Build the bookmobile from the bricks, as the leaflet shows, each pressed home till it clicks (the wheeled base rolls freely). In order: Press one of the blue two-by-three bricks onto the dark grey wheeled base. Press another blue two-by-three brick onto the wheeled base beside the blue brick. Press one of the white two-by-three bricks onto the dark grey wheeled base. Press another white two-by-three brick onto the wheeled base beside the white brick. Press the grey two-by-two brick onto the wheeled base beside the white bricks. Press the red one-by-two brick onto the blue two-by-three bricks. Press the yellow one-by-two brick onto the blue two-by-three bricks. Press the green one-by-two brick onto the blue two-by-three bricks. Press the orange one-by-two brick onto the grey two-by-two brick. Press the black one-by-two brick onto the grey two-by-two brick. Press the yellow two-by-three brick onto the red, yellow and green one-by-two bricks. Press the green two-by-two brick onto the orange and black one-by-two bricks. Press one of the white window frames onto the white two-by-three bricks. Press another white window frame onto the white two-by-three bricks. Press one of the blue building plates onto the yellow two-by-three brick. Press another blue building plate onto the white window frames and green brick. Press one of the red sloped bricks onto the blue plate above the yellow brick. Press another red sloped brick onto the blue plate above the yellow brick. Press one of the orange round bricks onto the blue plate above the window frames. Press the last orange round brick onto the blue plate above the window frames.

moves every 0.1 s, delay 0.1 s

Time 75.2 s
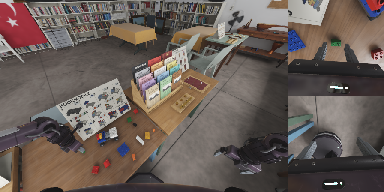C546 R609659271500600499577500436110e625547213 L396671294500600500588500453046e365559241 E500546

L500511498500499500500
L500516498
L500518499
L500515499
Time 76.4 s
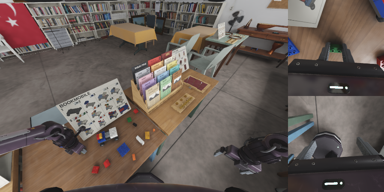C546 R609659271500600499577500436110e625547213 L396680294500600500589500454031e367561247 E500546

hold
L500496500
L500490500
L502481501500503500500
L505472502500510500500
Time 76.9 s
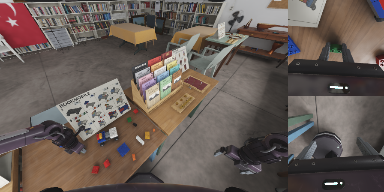C546 R609659271500600499577500436110e625547212 L396678294500600500589500454030e366560246 E500546

L513466507500515500500
L524466514500518500500
L532470520500520500500
L537476523500520500500
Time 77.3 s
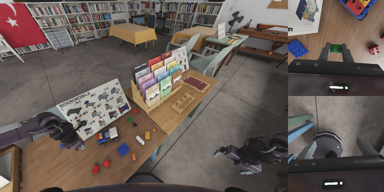C546 R609659271500600500577500436110e625547213 L402665298500600500577500437030e366559245 E500546

L539482525499520500500
L540486525499520500500e516493548
L537493523500518500500
L530503518501515500500
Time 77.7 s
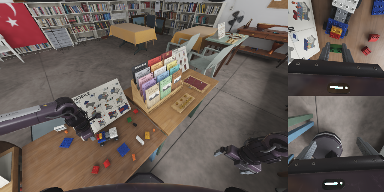C546 R609659271500600499577500436110e625547212 L419656309500600499554499416030e371557262 E500546

L520509511501511500500
L509510505500507499500
L502509501500504499500
L499506499
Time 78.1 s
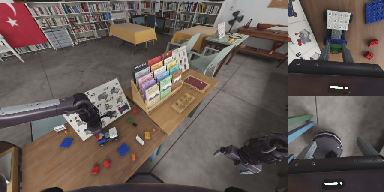C546 R609659271500600499577500436110e624547212 L428659314500600499538499408030e377557273 E500546

L499503499
hold
hold
hold
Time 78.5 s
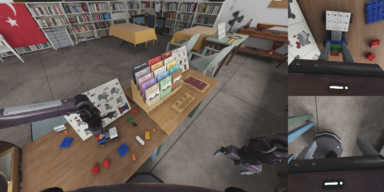C546 R609659271500600499577500436110e625547212 L428661314500600500537499407030e377558273 E500546

L500501499
L501504500
L500507500500500501500
L500509499
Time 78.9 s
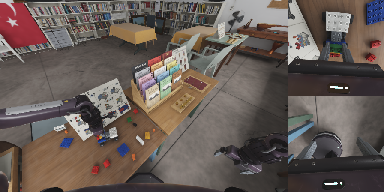C546 R609659271500600499577500436110e625547212 L429662315500600500537500407030e378558274 E500546

L499509498
L497506498
L497503499
L498503499
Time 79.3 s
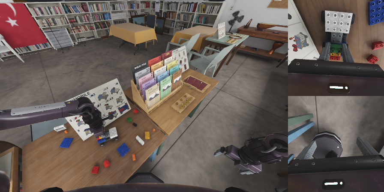C546 R609659271500600499577500436110e625547212 L428665314499600499537500407030e379560275 E500546

L499503498
L500502499
L500503499
L499503499
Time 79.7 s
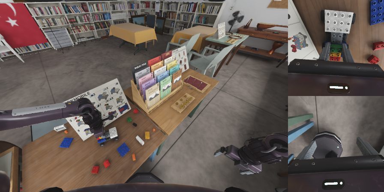C546 R609659271500600499577500436110e625547212 L428667314499600500537500407030e379560275 E500546

L499504499
L499505499
hold
hold
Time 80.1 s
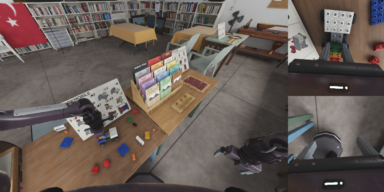C546 R609659271500600500577500436110e625547212 L428668315499600500537500407030e379561275 E500546

hold
L499501499
L499500499500500500510
hold
hold
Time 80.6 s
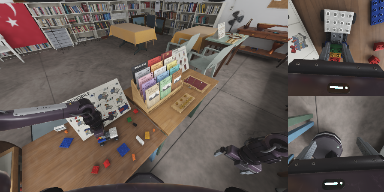C546 R609659271500600499577500436110e625547212 L428667314499600500537500407030e379561275 E500546

hold
hold
L500499499
L500497499
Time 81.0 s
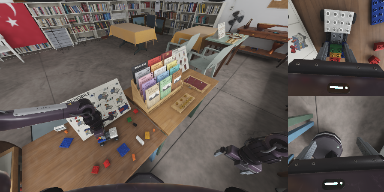C546 R609659271500600499577500436110e625547212 L428668314499600500537500407040e379561275 E500546

L499487499
L501478498
L512479492500501500500
L525485485500502500506
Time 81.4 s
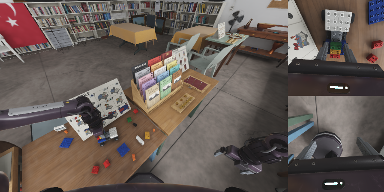C546 R609659271500600499577500436110e625547212 L429662314499600500537500407040e378559273 E500546

L536494479500503500500
L542501476500503500500e518503523
L544505474500503500500e523505527
L544507474500503499500e527508527
